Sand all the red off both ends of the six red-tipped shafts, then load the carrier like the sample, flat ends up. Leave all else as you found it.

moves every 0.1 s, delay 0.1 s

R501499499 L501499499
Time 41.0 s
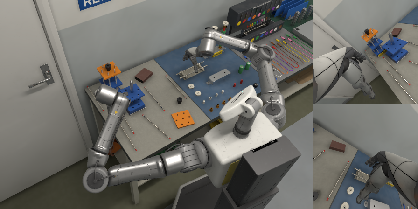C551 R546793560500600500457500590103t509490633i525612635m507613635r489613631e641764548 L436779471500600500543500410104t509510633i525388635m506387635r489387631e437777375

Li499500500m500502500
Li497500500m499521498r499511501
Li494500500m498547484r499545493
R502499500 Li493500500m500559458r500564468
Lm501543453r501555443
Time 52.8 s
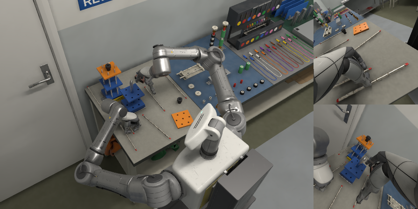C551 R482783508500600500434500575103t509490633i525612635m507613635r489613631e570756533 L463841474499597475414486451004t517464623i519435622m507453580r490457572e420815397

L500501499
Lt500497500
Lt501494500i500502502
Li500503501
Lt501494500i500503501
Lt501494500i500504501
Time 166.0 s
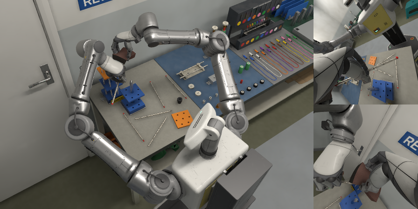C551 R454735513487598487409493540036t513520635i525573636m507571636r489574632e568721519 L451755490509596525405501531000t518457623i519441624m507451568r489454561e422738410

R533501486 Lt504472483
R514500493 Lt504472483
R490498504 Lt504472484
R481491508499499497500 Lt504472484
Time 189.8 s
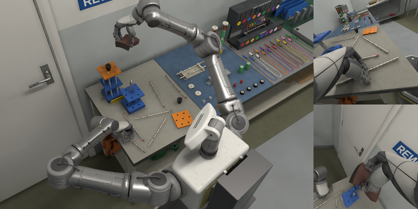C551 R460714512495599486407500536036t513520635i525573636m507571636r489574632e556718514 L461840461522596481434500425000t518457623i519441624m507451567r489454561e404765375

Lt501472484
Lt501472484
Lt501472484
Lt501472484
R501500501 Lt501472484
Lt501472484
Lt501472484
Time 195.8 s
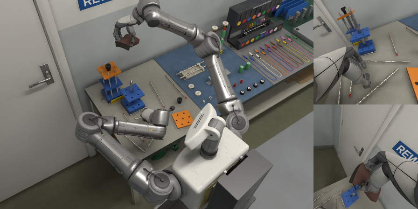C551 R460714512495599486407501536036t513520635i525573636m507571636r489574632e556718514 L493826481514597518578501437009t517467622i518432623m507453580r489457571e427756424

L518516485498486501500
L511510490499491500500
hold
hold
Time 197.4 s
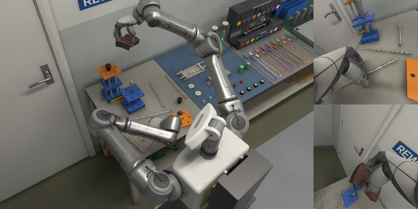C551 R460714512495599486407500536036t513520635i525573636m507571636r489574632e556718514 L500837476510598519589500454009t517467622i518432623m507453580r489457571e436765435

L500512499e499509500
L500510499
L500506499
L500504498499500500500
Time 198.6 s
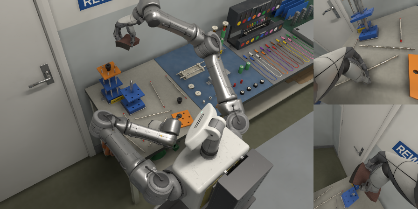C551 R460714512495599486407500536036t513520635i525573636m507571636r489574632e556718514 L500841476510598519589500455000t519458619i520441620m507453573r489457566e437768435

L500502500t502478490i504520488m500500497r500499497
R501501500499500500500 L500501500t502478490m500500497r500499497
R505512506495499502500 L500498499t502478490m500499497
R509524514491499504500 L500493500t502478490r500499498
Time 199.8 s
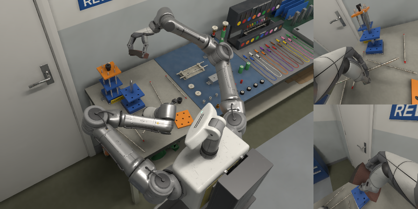C551 R471748532481581444406500533036t513520635i525573636m507571636r489574632e579749533 L491817482510598520590500457000t518458621i522441622m507451567r489453560e432751428

R514541522484499505500 L472455518502496500500t502479489i501520486m500500501
R511533518488499504500 L472456518502496500500t502478488i502521485
R506519510493500502500 L472457518502497500500t502478488i504521485
L471456517502497500500t502477488
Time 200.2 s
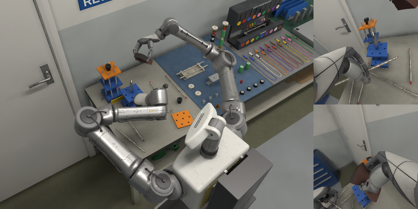C551 R476764540477567429405500532036t513520635i525573636m507571636r489574632e587765535 L480799490509597523593500462000t518458621i520441622m507451568r489453560e427741419

L472456517502497500500t502478488
R500498497 L473457517502496500500t502478488e500483489
L476462516502496500500t502477488e502485492
L481468513t502477488e502489494
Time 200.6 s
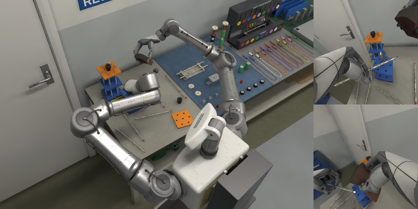C551 R476764540476566428405501532036t513520635i525573636m507571636r489574632e587766536 L468782498509596525594500467000t518458621i520441622m507451568r489453560e426734413

L489481507501499500500t502477488
L495492501t502478488
Lt502478488
Lt502477488
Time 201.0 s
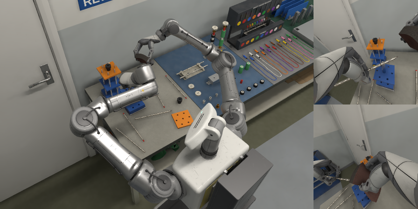C551 R477764540476566429405501532036t513520635i525573636m507571636r489574632e587766536 L464775501509596526595500468000t518458621i520441622m507451568r489453560e427731411

Lt502477488
Lt502477488
R500499498 Lt502477488
R499499497 Lt502477488
Lt502477488
Lt502477488
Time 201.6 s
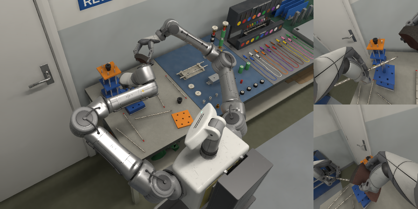C551 R476764540476566429405501532036t513520635i525573636m507571636r489574632e587766536 L464775501508596526595500468000t518458621i520441622m507451568r489453560e427731411

Lt502477488
Lt502477488
R498504491 Lt502477488
R493514480500500501500 Lt502477488
R492516477 L500499498501504501500t502477488
R495506487 L500499499502512503500t502477488
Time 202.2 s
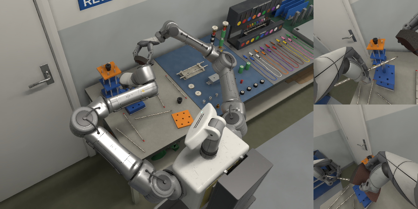C551 R475767537476566428405500532036t513520635i525573636m507571636r489574632e588768536 L464775501509596526595500468000t518458621i520441622m507451568r489453560e427731411

R499496496499500501500 L500499499503523506500t502477488
R500492498 L500499498503532508500t502477488
R500491498498500501500 L499499498504538510500t502477488e477516472
R500490498 L499499498504542511500t502477488
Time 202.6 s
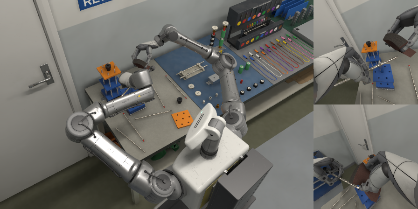C551 R474767534475565428405499532036t513520635i525573636m507571636r489574632e588769536 L464775501509596526578510438000t518458621i520441622m507451568r489453560e419735402

R500490499498500500500 L500499498505544511500t502477488
R500490499498500500500 L500499498505544511500t502477488
R500490498498500501500 L500498498505544511500t502477488e486513473
R500490497498500501500 L500498498505544511500t502477488
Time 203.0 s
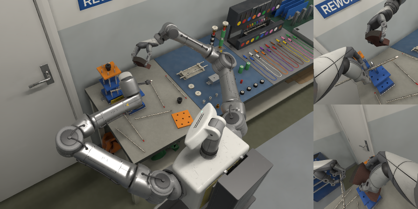C551 R474764534475562426405500532036t513520635i525573636m507571636r489574632e587768536 L464776501508596526526523406000t518458621i520441622m507451568r489453560e412742391

R500490497498500501500 L500498498505544511500t502477488
R500490496498500501500 L499499499505544511500t502477488
R499491495498500501500 L499499500504544511500t502477488
R499491495498500501500 L500498500504544511500t502477488
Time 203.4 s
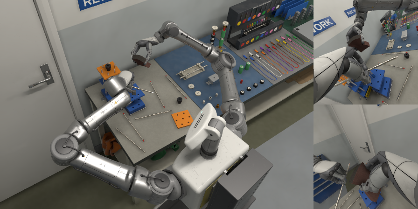C551 R474760533474560424405500532036t513520635i525573636m507571636r489574632e587767536 L464776501508596526470527408000t518458621i520441622m507451568r489453560e411742386

R499491495e495496500 L501497499504544511500t502477488
R499492494498500501500e497495500 L502498498504545511500t502477488
R499492494498500501500 L502498498504545511500t502477488
R500492494498500501500 L502498499504545511500t502477488
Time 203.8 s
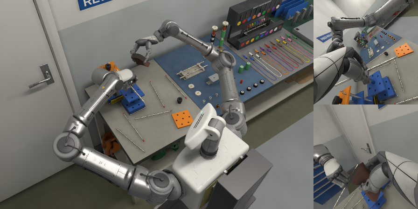C551 R473757531473557422405499532036t513520635i525573636m507571636r489574632e587765535 L464776501508596526415521452000t518458621i520441622m507451568r489453560e413751398

R500492495498499500500 L502498499503543511500t502477488
R500492495498500500500 L502499498503542511500t502477488e523502543
R499492496498500501500 L502499498502537510500t502477488
R500493496 L501499498502529508500t502477488
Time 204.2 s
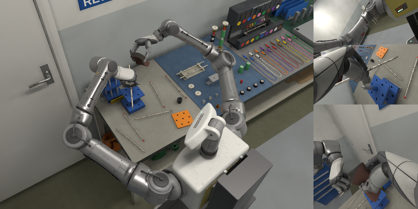C551 R472754530474555421405500532036t513520635i525573636m507571636r489574632e586765535 L464775501509596527400509502000t518458621i520441622m507451568r489453560e418753410

R499499493497500501500 L501498498501519506500t502477488
R496507487493500502500 L500498498500509503500t502477488
R488512486490500504500 L500499498t502477488
R478511493489500504500 Lt502477488
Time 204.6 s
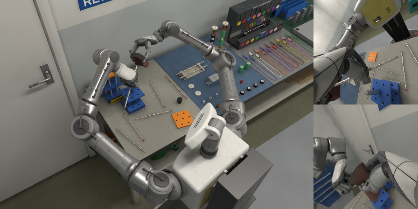C551 R472754527472550418405500532036t513520635i525573636m507571636r489574632e587766536 L464775501509596526405501531000t518458621i520441622m507451568r489453560e423752418

R483506496491500503500 L500499499500500501500t502477488
R504502493 Lt503477488
R524499488 Lt503477488
R532498487 Lt503477488
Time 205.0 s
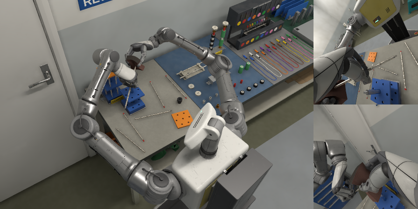C551 R467757525471539413405500532036t513520635i525573636m507571636r489574632e585772536 L464776501509596526405500532000t518458621i520441622m507451568r489453560e424752419

Lt502477488
R494499501 Lt502478488
R474500507 Lt502478488
R467500509 Lt502478488
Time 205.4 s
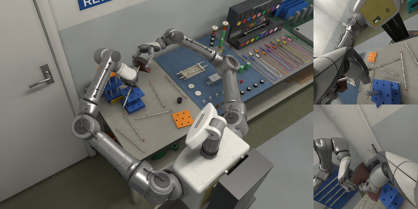C551 R473757523470539413405499532036t513520635i525573636m507571636r489574632e588773536 L464775501508596526405500532000t518458621i520441622m507451568r489453560e424752419

R482499504 Lt502478489
R507498495 Lt503477488i505521486
R526498490e524500501 Lt503477488
R532499488e530501500 Lt503477488
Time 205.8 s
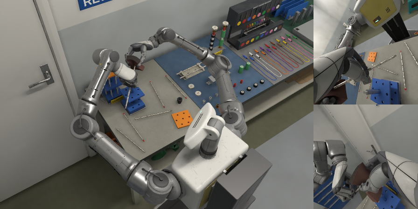C551 R467757524471539413405500531036t513520635i525573636m507571636r489574632e584773536 L464776501509596526405500531000t518458621i520441622m507451568r489453560e423752419

R518499492e516499500 L500499498t503477488
R493500501 Lt502477488
R474499507 Lt502478488i505521485
R468500508 Lt502478488
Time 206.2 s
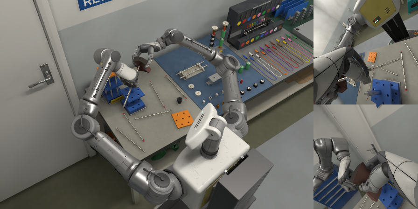C551 R474757523470539413405499532036t513520635i525573636m507571636r489574632e591772536 L465775501508596526405500532000t518458621i519441622m507451568r489453560e423752418

R482499503502500499500 Lt502478488
R506497495506500498500 Lt502478488
R525496488510500497500 Lt502477488
R531496485514500496500 Lt502477488
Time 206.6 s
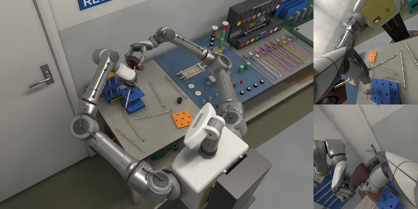C551 R469757524472544415405500531036t513520635i525573636m507571636r489574632e587770536 L464776501509596526405500531000t518458621i520441622m507451568r489453560e423752418

R517497489515500495500 Lt502478488
R493498498516500494500 Lt502478488
R474499504513500495500 Lt502478488
R468499506509500497500 L498500499t502478488
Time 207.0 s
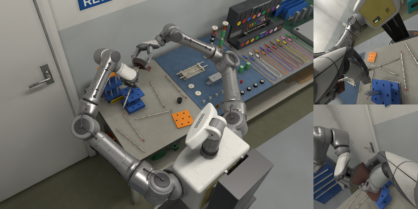C551 R472757522475563426405500531036t513520635i525573636m507571636r489574632e586763535 L464775501508596526405500532000t518458621i519441622m507451568r489453560e423752418

Lt502478488
R506499496e503497500 Lt502477488
R525498490 Lt502477488
R532498488 Lt502477488
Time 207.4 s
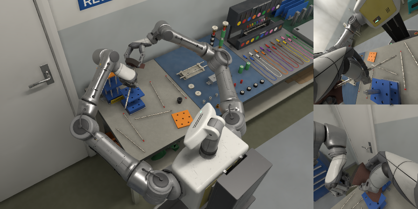C551 R467757524477567429405500531036t513520635i525573636m507571636r489574632e582761535 L464776501509596526405500531000t518458621i520441622m507451568r489453560e423752418

Lt502478488
R494500501 Lt502478488
R474500507500499499500 Lt502478488
R467500508 Lt502478488
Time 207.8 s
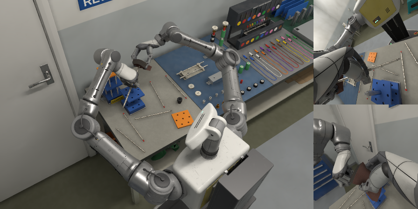C551 R474757522476567430405499532036t513520635i525573636m507571636r489574632e589761535 L465775501508596526405500532000t518458621i520441622m507451568r489453560e424752419

R482499503 Lt502478488
R507498495 Lt502477488
R526498490 Lt502477488
R532498488 Lt502478488
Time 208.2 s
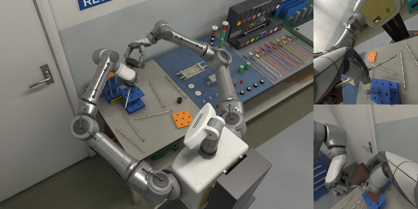C551 R467757523477567429405500531036t513519635i525573636m507571636r489574632e582761535 L464776501509596526405500531000t518458621i520441622m507451568r489453560e423752418

R518499493 Lt502478488
R494500501e492498500 Lt502478488
R483497510498500500500 Lt502478488
R491490517494500502500 Lt502478488
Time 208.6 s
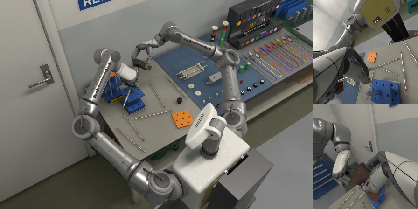C551 R474757522476567430405500532036t513520635i525573636m507571636r489574632e589761535 L465775501508596526405500532000t518458621i520441622m507451568r489453560e424752419

R504486519490500504500 Lt502478488
R508488518489500504500 Lt502478488
R506493512491500503500 Lt502478488
Lt502478488
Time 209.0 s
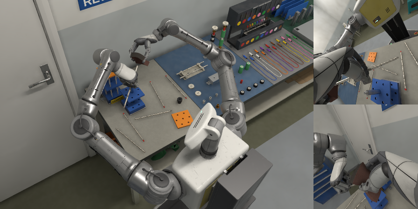C551 R473752529474557422405500531036t513519635i525573636m507571636r489574632e586763535 L464775501509596526405500532000t518458621i520441622m507451568r489453560e423752418

Lt502478488
Lt502478488
Lt502478488
Lt502478488
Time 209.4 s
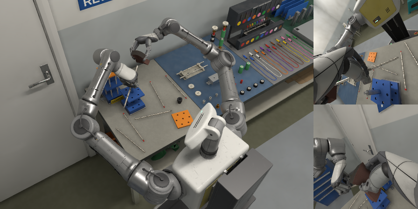C551 R473752530474554420405500531036t513519635i525573636m507571636r489574632e586764535 L464775501509596526405500532000t518458621i519441622m507451568r489453560e423752418

R500497499 L501499498500499500500t502478488
R500487498 L503503497499495500500t502478488
R500475498 L505506495498489500500t502478488
R500469497 L507509493498484500500t502478488e490501486
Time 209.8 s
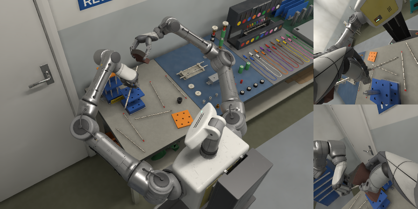C551 R473749530473554420405500531036t513519635i525573636m507571636r489574632e585763535 L465777501507596525404500527000t518458621i519441622m507451568r489453560e423752418

R500470497 L508510492498481500500t502478488
R500480497 L509511492497480500500t502478488
L509511493497480500500t502478488
L509511494497480500500t502478488
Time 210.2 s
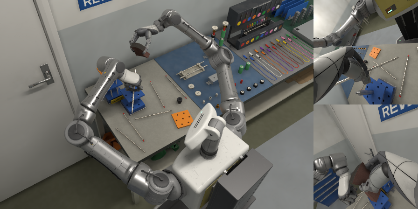C551 R473739530474554420405500531036t513519635i525573636m507571636r489574632e582758534 L468781498500598522400500501000t518458621i519441622m507451568r489453560e419752411

L509511494497480499500t502478488
L510511493497480499500t502478488e494495487
L509511492497481499500t502478488e495494487
L509511492498481499500t502478488e496494489
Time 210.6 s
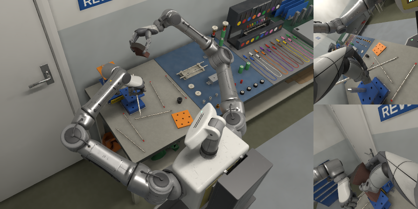C551 R473739530474554420405500531036t513519635i525573636m507571636r489574632e582757535 L472787496495599516405500469000t518458621i519441622m507451568r489453560e415750404

L508512493498480498500t502478488e496495489
L509511494498480498500t502478488
L508511494497480498500t502478488
L509511493497480498500t502478488
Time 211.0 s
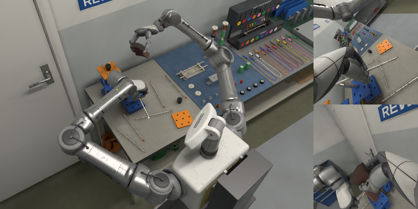C551 R473739530474554420405500531036t513519635i525573636m507571636r489574632e582757534 L475791494493599511415500447000t518458621i519441622m507451568r489453560e414747400

L508512493498480498500t502478488
L509511493498480498500t502478488
L509511493498480497500t502478488
L508511493499480497500t502478488
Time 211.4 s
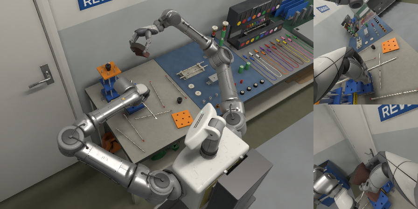C551 R473739530474554420405500531036t513519635i525573636m507571636r489574632e582758535 L478797491494600505434500425000t518458621i520441622m507451568r489453560e414745398

L508512494499480497500t502478488
L508512493498480497500t502478488
L508512493498480497500t502478488
L508512493499480497500t502478488
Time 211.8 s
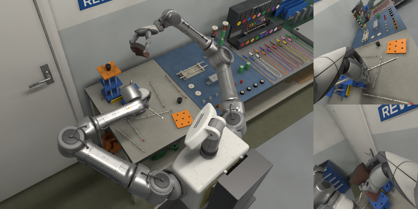C551 R473739530474554420405500531036t513519635i525573636m507571636r489574632e582758534 L482802489497600502457500410000t518458621i519441622m507451568r489453560e414746398

L508512493500480497500t502478488
L508512493499480497500t502478488
L508512493499480497500t502478488
L508511493500480497500t502478488e503509511
